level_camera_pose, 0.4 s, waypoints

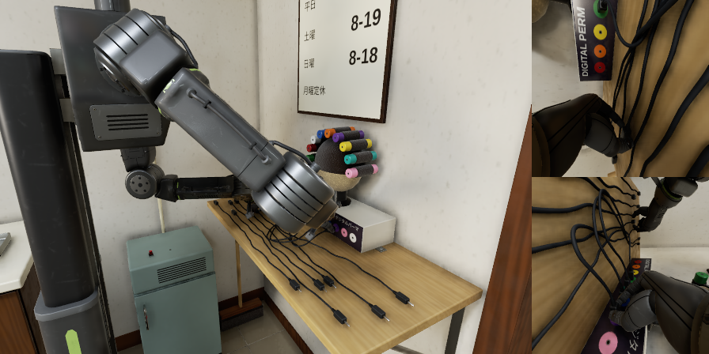R 182 407 798, 60 73 31, -46 0 89, 1, tips 14 30 104, 14 49 105, 6 37 54, -9 35 48, -18 35 44. L -40 430 996, -31 73 60, -89 0 -46, 10, tips 13 -23 105, 12 -55 105, 6 -37 62, -9 -34 56, -18 -33 49. Base. Camera 444, -1 29 96, 100 2 0
R545602450560573531454500589001t500500500i500500500m500500500r500500500l500500500 L490607499469573560411500454010t500500500i500500500m500500500r500500500l500500500 B500500500

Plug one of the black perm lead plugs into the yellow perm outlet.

R548602450561573531454500589000t502529484i506470483m500501499r500501499l500500499 Lt501501500m500500499l499500499
